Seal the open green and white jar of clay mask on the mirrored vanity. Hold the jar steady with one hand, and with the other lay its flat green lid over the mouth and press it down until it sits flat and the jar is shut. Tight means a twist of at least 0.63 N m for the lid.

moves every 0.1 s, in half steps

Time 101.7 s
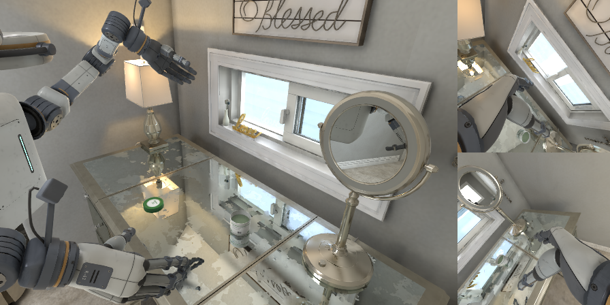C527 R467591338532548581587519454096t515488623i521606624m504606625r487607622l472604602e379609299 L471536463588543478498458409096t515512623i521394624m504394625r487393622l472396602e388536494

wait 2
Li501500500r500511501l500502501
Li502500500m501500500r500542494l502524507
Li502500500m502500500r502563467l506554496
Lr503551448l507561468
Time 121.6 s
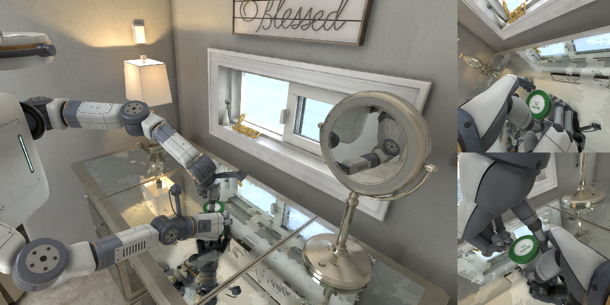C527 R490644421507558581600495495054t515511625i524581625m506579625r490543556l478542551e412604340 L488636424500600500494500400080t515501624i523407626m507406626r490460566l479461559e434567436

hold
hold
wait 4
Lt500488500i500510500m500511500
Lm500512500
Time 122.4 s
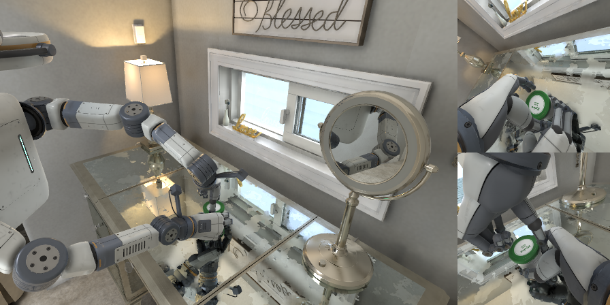C527 R490644421507558581600495495054t515511625i524581625m506579625r490543556l478542551e412604340 L489635425500600500495500400075t515498624i523409626m507408626r490460566l479461559e434567436

Lt500488500i500510500m500512500
Lt500493500i500501500m500503499
Lt501474498i499509500m499511498r500499498l500500498
Lt503458492i499518498m499519495r500500497l501500497
Lt504453489i499522498m499522495r500500497
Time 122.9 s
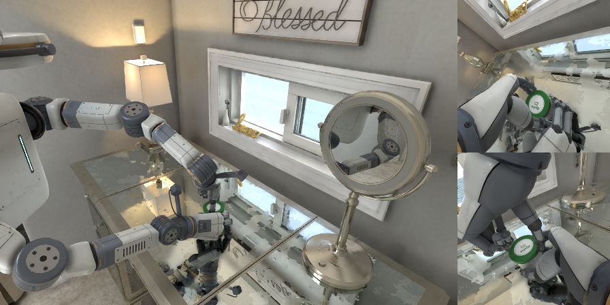C527 R490644421507558581600495495054t515511625i523581625m506579625r490543556l478542551e412604340 L489636424500600500494500400064t515493624i524414626m506414625r490460564l479461557e434567436

L501500503t504452488i498524497m500524494r500500497l501499497
Lr500500497
Lr500500497l500500498
L501502503500516500500r500500497l500500498
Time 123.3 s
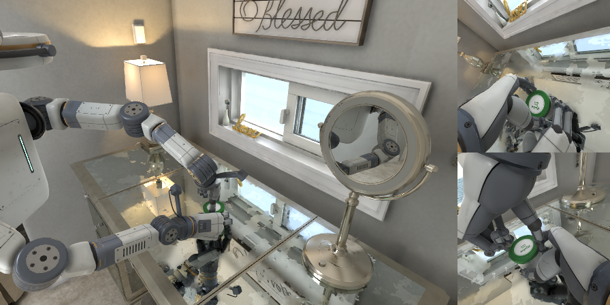C527 R490644421507558581600496495054t515511625i523581625m506579625r490543556l478542551e412604340 L489636424500600499493499400064t515493625i523414626m506414625r490460560l479460554e434567436

L501502503502544501500
L501502503503574499500r500499497l500499498
L501504503501598498500
L501506503500610500500t503454488i499522497m500522495l500499498e479462592
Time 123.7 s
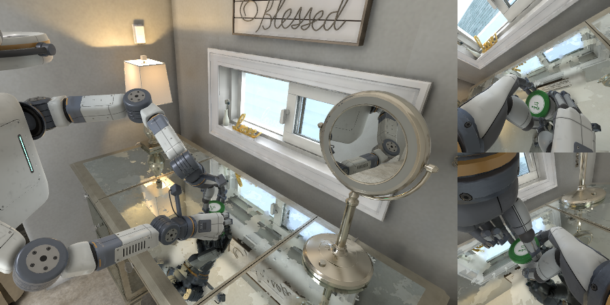C527 R490644421507558581600495494054t515511625i523581625m506579625r490543556l478542551e412604340 L489636425500600500439500421064t515493625i523414626m506415625r490459557l479459552e432561450

L501506503500612500500t503455489r499499499
L499504502502606501500
L499504502503590499500t502455489i498521497m501520495r499499499
L500504500501562498500t502457490i498520497r500498499l500499500
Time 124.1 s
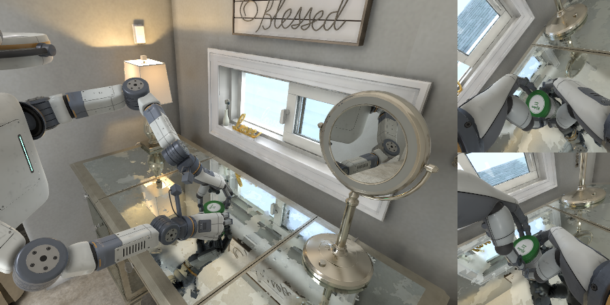C527 R490644421507558581600495494054t515511625i523581625m506579625r490543556l478542551e412604340 L489636425500600500402500480064t516493625i524415625m506415625r490458556l478459551e426557467

L499504502500530500500t501459491i498519498m500519496
hold
Lt501461492i498518498m500518496
Lt501462492
L499502502t500480499i499509500m500509499
L499500502500496500500t500499500i501500500m500501500
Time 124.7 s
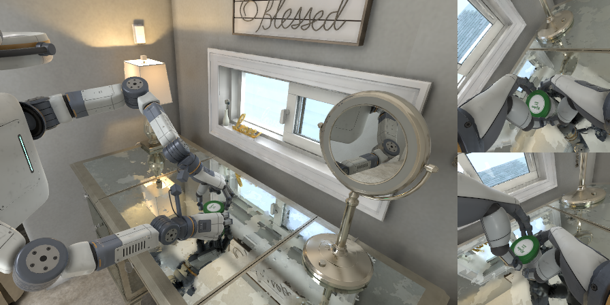C527 R490644421507558581600495494054t515511625i523581625m506579625r490543556l478542551e412604340 L489636425500600500401500487065t516494625i523414625m506414625r490457556l478458551e425557469

L499496502500488500500t500502500i500498500m500498500
L499494502500476500500t500504500i500496500m500496500
L500492500500458500500t500511499i499490500m500490500r500501502l500501501
L501494498500434500500t499508499m500492500r500500504l501502505
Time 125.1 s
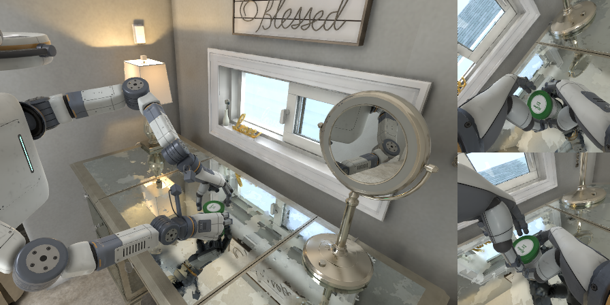C527 R490644421507558581600495495054t515511625i524581625m506579625r490543556l478542551e412604340 L489634425500600500407500463081t516502624i524406626m506407626r490457557l478458552e427557466

L501498498500420500500t499503500i500497500m500497500r500501505l500501503
L501500498500414500500t499498501i500502500r500503505l501502505
L500500500500414500500t500497501r500503504l500501504
L498500499500414500500r500502503
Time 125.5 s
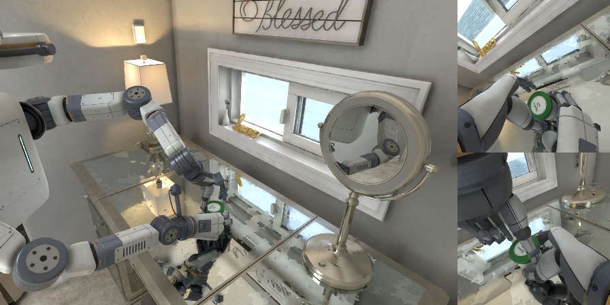C527 R490644421507558581600495495054t515511625i524581625m506579625r490543556l478542551e412604340 L489634425500600500449500414081t515502625i523406625m506406626r490460563l478461558e432560452

L500502500500418500500r500500502l500500502
L503508499499424502500r500500502
L503510499499446502500l501500501
L500506500500476500500r500499501
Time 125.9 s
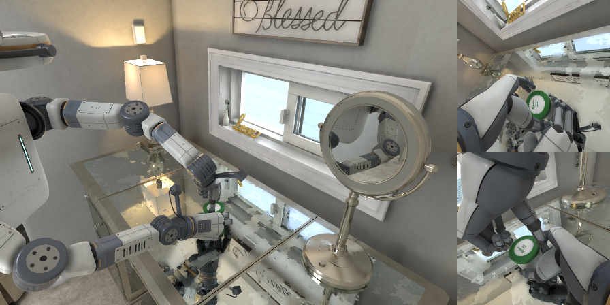C527 R490644421507558581600495495054t515511625i524581625m506579625r490543556l478542551e412604340 L489636424499600499494499400080t515501625i523406625m506406626r490460565l479461559e434567437

hold
Lt500499500
hold
Lt500490500i500511500m500512500
L497502501t500490500
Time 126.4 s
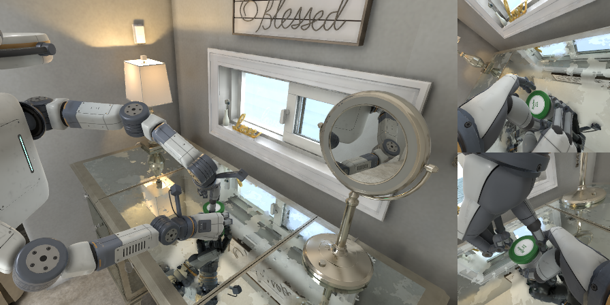C527 R490644421507558581600495495054t515511625i524581625m506579625r490543556l478542551e412604340 L489636425500600500495500400069t515496625i523412626m506412626r490460566l479461559e434567436

L496504501t500490500i500511500m500512500
Lt500501500i500499500m500500499
Lt500483500i499506500m500507499r500500499l500500499
Lt501464496i499515499m500515497r500500497l500500497
L499504497500512500500t502452489i498523497m500522494
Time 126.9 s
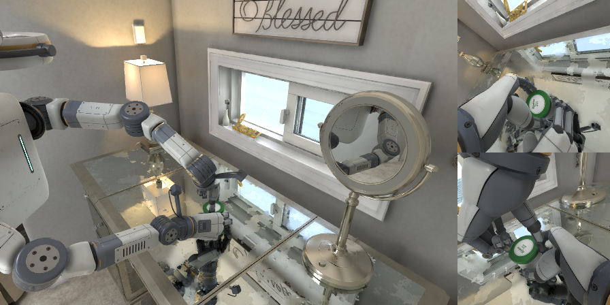C527 R490644421507558581600495495054t515511625i524581625m506579625r490543556l478542551e412604340 L488636425500600500493500400065t517494625i524415626m506415625r490460564l479460557e434567437

L499506497502532501500r500500497
L499508497500552500500t501454489i498524497m499524494r500500497l501499498
L499510497500570500500l501499498
L497510497500572500500m500524494r500500497l501499498
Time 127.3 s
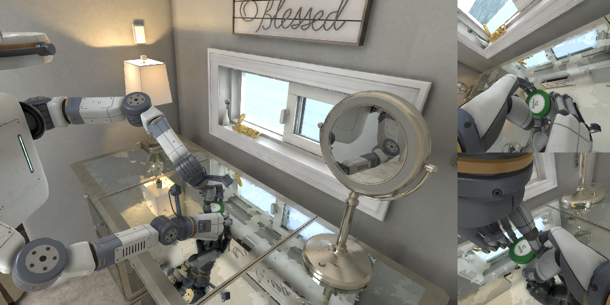C527 R490644420508558581600495494054t516511625i523581625m506579625r490543556l478542551e412604340 L488636424501600500454500411063t521493625i523414626m505416625r490460561l479460555e433563446

Rt502537491m500482496 L497510497499566502500t497454488i499525496l500500498e490476550
L497510497499546502500t493455488r500499497l500500498
L498510495499524502500t490455489l500500498
Rt499537491m500484497
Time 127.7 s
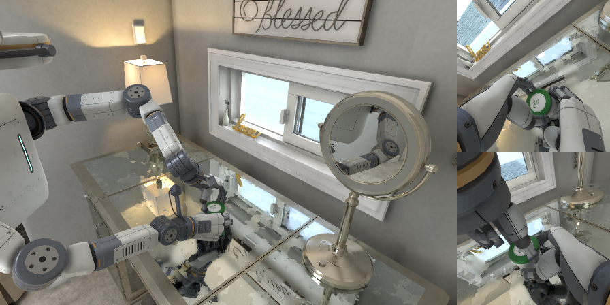C527 R490645420509559581600495493054t518510625i523580625m507577625r490543556l478541551e412605340 L488636425500600500434500424063t524492625i523413625m504416625r490459558l479459552e431559454

Lt488456489r499499498l500499498
Rt498536491i499482497m499486497 Lt487456489
L498510495500516500500
Rt497535492i499483498 L498510495500530500500t486456488r500499499
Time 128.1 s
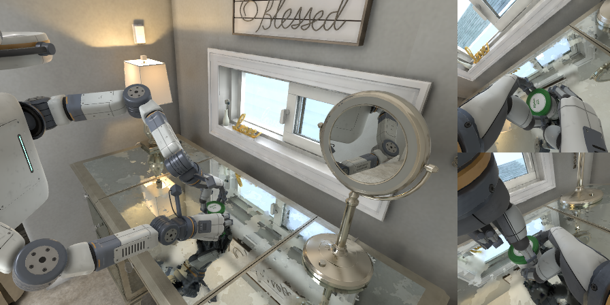C527 R490645420509559581600495493054t517510625i523580625m507577624r490543556l478541551e412605340 L488637425501600500431501428063t522492625i523413625m505416625r490458556l478458551e431559454

Rt498538491m500486497 L498508495499532502500
Ri499483497 L498508495499522502500t487456488r500499500
Rt497538491
Lt487456488m502522495
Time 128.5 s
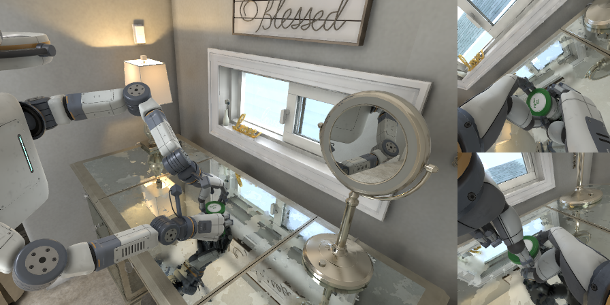C527 R491645420509559580600495492054t518510625i523580625m507577624r490543556l478541551e412605341 L488637425501600500425501434062t520492625i522413625m505416625r490457556l478458551e430558457

hold
Rt497520497i500491499m500493499 L498508495499504502500t494478497i501514499m501512498
Rt500501500i500500501m500500501 L498506495499498502500t501500500i500501500m500501500
Rt500498500i500502500m500502500 L496504494499498504500t501502500i500498500m499498500
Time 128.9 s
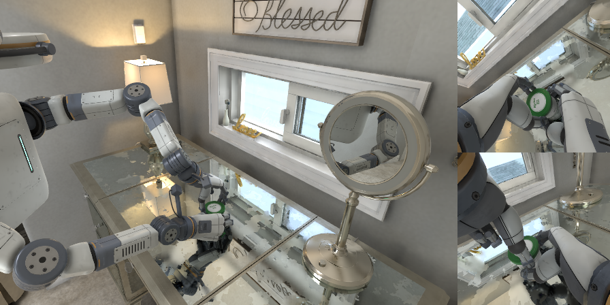C527 R491645420509559580600495493056t518507625i523580625m507577624r490543556l478541551e412605341 L488637425501600500427501432065t520494625i523412625m505415625r490457556l478458551e431559456

Rt500497500i500504500m500504500 L498504493499500502500t500504500i500496500m500496500
Rt499492500i500511500m500511501r500499502l500499502 L499500496t498511499i500490500m500490500r500501502l500501501
Rt499481498i500522500m499526501r500498506l501497504 L501490498t497523497i501482498m501477500r500503503l500502505
R496500499t499476495i500517500m499534499l500498507 L500476500t496525495i501486499m502480500r500502506l500501504
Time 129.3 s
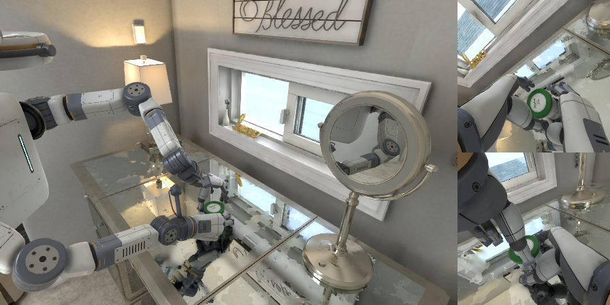C527 R490645420507559580600495494090t516492624i523599626m507596626r490541559l479539554e412604340 L488635425501600500427501432091t518503625i523396624m505398626r490459558l478460554e431558456

R497496490t499481494i500512498m498530496r501498504 L496464501t496522493i501494499m502490499r500501504l501502504
R498490476m500510499r500500504l500499505 L489452502t497518493m501500500l501501504
R498480459t499500500i501503499m500495501r500500504l501500506 L485440512t499504498r500500502l501501504
R496472445t500507504m501491503l501500503 L481442517t500494503r500500502
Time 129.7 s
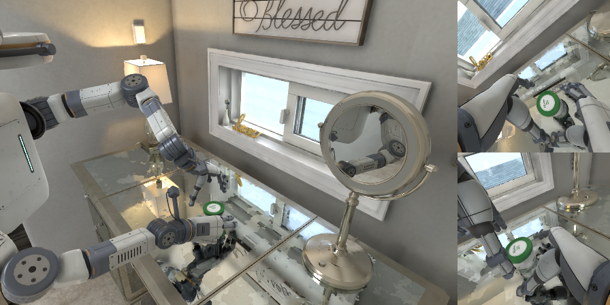C527 R489642413507559581600496494096t515480619i524605624m506611624r490540565l479538561e412604334 L485624426501600500427500432096t514521619i523398626m506394625r490460563l479461558e429553460

R497468439t500508504m500494501l500501500 L478450520t501491504r500500502
R495466445 L478464520t501493503r500500502
R494468451t500504501m500499500 L482472515r500500502
R497472463 L488484509r500500502
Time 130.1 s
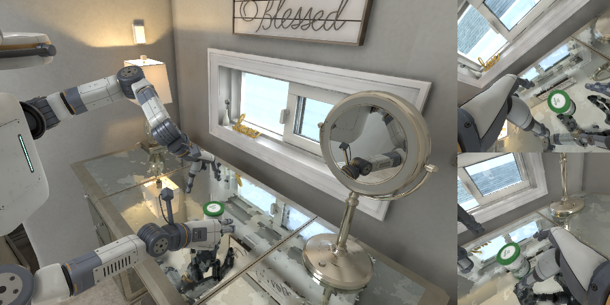C527 R488635402507559581600496494096t515488623i524606624m506607625r490540566l478539560e410600321 L481617430500600500427500432096t515512623i523398626m506394625r490460565l479461559e425547466

R499480474 L496494505
R498488487
hold
R500500500
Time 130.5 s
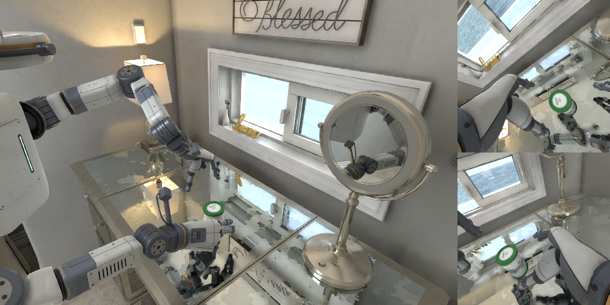C527 R488632399507559581600496494096t515488623i524606624m506607625r490540566l478539560e409599318 L481616430500600500427500432096t515512623i523398626m506394625r490460566l479461559e424547467

hold
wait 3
L499502497
hold
hold
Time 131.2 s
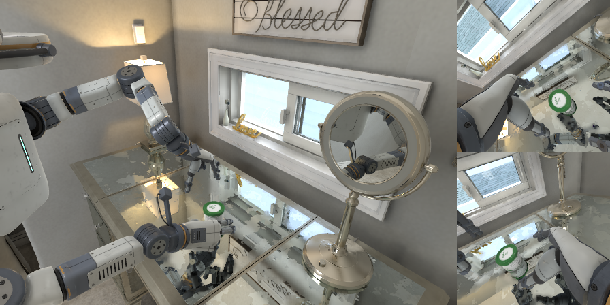C527 R488632399507559581600496494096t515488623i524606624m506607625r490540566l478539560e410598318 L481617430500600500427500432096t515512623i523398626m506394625r490460566l479461559e424547467

hold
hold
hold
hold
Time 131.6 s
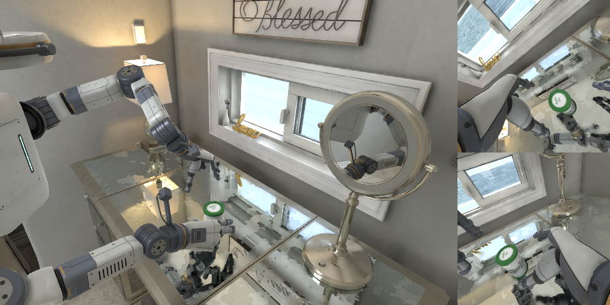C527 R488632399507559581600496494096t515488623i524606624m506607625r490540566l478539560e410598318 L481617430500600500427500432096t515512623i523398626m506394625r490460566l479461559e424547467

hold
hold
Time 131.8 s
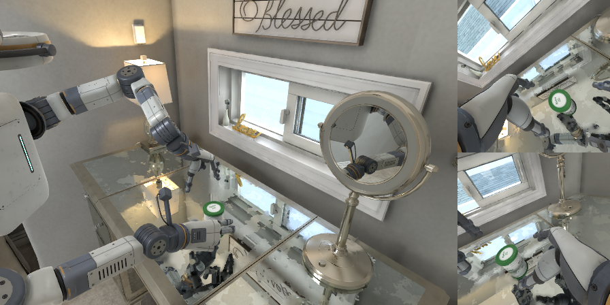C527 R488632399507559581600496494096t515488623i524606624m506607625r490540566l478539560e410598318 L481617430500600500427500432096t515512623i523398626m506394625r490460566l479461559e424547467

hold
hold
hold
hold
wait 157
done
